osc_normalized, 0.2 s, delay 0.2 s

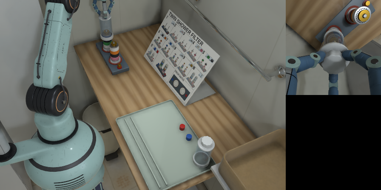R 490 -340 1110, 0 0 -100, -40 92 0, 35, tips 0 -24 146, 23 13 146, -23 13 146. Base. Camera -811 -107 1950, 63 -22 -75, -32 -95 1

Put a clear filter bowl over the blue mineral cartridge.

[0.003, 0.006, -0.150, 0.000, 0.000, 0.000, 0.71, 0.000, 0.000, 0.000, 0.000, 0.000, 0.000, 0.000, 0.000, 0.000, 0.000, 0.000, 0.000]
